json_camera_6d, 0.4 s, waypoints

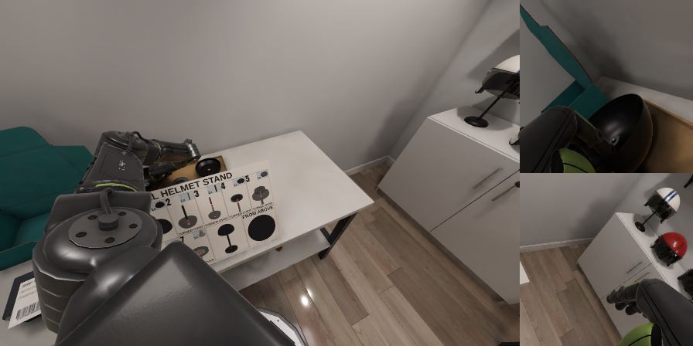R 503 57 342, 0 69 72, 60 -58 55, 96, tips 15 -12 123, 21 106 124, 4 106 125, -13 107 122, -28 104 102. L -439 26 822, -36 67 64, 92 17 34, 0, tips 16 -37 123, 23 -50 125, 6 -49 124, -10 -41 58, -22 -40 53. Base. Head 37 46. Camera 674, 0 -69 -73
{"right": {"position": [0.503, 0.057, 0.342], "rotation": [-0.800, -0.435, 0.414, 0.600, -0.579, 0.552], "gripper": 0.096, "thumb": [0.015, -0.012, 0.123], "index": [0.021, 0.106, 0.124], "middle": [0.004, 0.106, 0.125], "ring": [-0.013, 0.107, 0.122], "little": [-0.028, 0.104, 0.102]}, "left": {"position": [-0.439, 0.026, 0.822], "rotation": [-0.121, -0.718, 0.685, 0.923, 0.172, 0.344], "gripper": 0.000, "thumb": [0.016, -0.037, 0.123], "index": [0.023, -0.050, 0.125], "middle": [0.006, -0.049, 0.124], "ring": [-0.010, -0.041, 0.058], "little": [-0.022, -0.040, 0.053]}, "base": [0.000, 0.000, 0.000], "head": [0.644, 0.810]}

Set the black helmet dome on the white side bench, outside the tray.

{"right": {"position": [0.503, 0.057, 0.342], "rotation": [-0.800, -0.436, 0.413, 0.600, -0.580, 0.551], "gripper": 0.096, "thumb": [0.015, -0.012, 0.123], "index": [0.021, 0.106, 0.124], "middle": [0.004, 0.106, 0.125], "ring": [-0.013, 0.107, 0.122], "little": [-0.028, 0.104, 0.102]}, "left": {"position": [-0.414, -0.012, 0.784], "rotation": [-0.107, -0.670, 0.735, 0.936, 0.181, 0.301], "gripper": 0.000, "thumb": [0.017, -0.049, 0.119], "index": [0.021, -0.043, 0.122], "middle": [0.005, -0.043, 0.121], "ring": [-0.010, -0.042, 0.056], "little": [-0.022, -0.041, 0.051]}, "base": [0.000, 0.000, 0.000], "head": [0.644, 0.810]}
